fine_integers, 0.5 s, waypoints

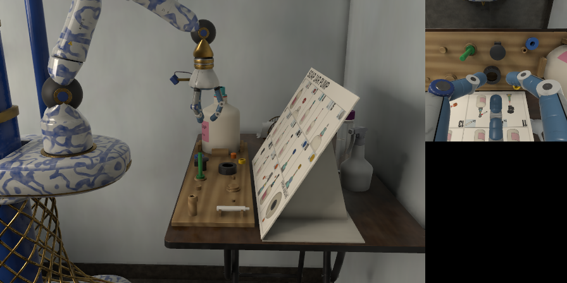R 465 77 190, 0 1 -100, 51 86 1, 32, tips 0 -23 147, 21 12 147, -21 12 146. Base. Camera 545 -1135 476, -5 96 -29, 100 4 -1
46484,7680,18995,-8247,-30266,-200,3152,0,-2334,14699,2102,1221,14716,-2059,1159,14621,0,0,0

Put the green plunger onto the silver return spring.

45063,408,12241,-8257,-30279,-114,3217,0,-2332,14703,2135,1255,14713,-2073,1157,14617,0,4,0
